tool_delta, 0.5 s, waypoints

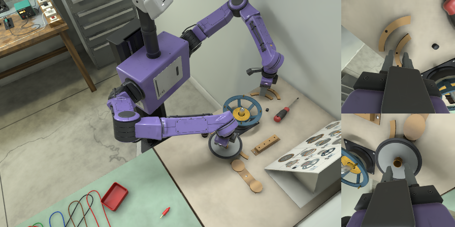R 139 914 509, 11 98 19, -47 22 -86, 35. L 380 970 826, 0 100 0, -35 0 -94, 28. Base. Camera 1000, -8 80 59, 99 10 0

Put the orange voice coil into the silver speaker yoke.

R500491521476501500500 L500500500 B500500500
